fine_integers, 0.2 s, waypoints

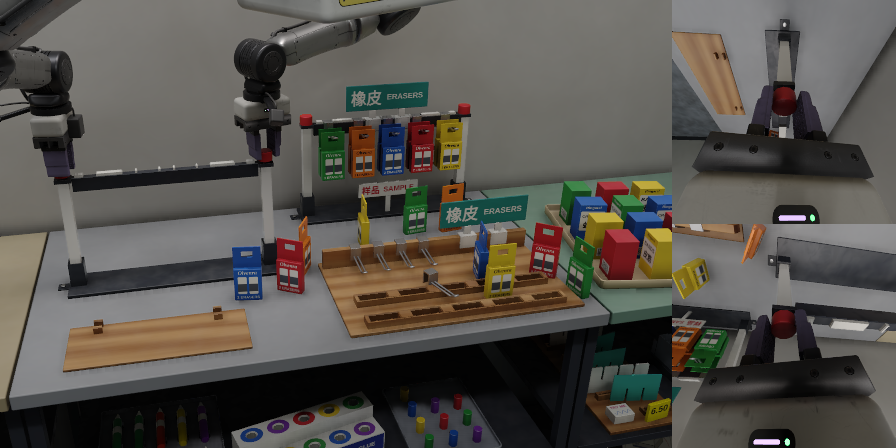R 320 -87 1102, 0 0 -100, 26 97 0, 28. L 517 230 1101, 0 0 -100, 76 -65 -1, 27. Base. Camera -715 779 1583, 63 -65 -43, -72 -70 0
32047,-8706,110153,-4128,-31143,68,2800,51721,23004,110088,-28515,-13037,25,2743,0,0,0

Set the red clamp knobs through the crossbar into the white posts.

31983,-8786,110053,-12143,-28888,-18,2023,51648,23073,109988,-30820,-5751,1,2073,-6,-3,-2
